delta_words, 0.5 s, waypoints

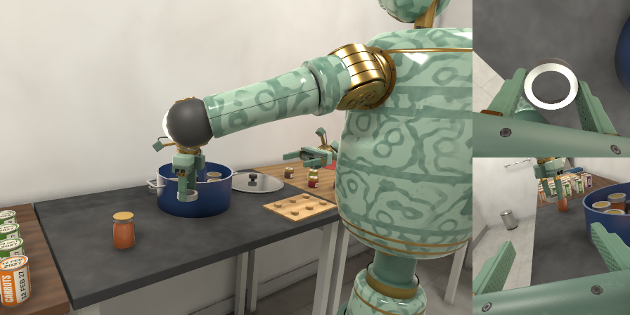R 222 286 1129, -83 7 -55, -55 0 83, 90. L -119 343 908, 0 100 0, 24 0 97, 57. Base. Camera 479, 1 25 97, 100 -6 0

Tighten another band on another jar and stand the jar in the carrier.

R right 0 L left 135 up 18 near 60 ccw 48 close 10 B500500500
